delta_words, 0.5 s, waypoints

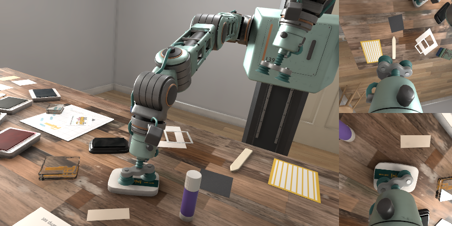R -31 319 418, -10 96 -25, -90 -19 -38, 0. L 237 92 534, -17 99 -1, -66 -11 74, 40. Camera 1086, 4 36 93, 99 -12 0

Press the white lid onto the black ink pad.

R left 7 up 38 away 8 tipnear 3 ccw 2 tipleft 2 L right 0
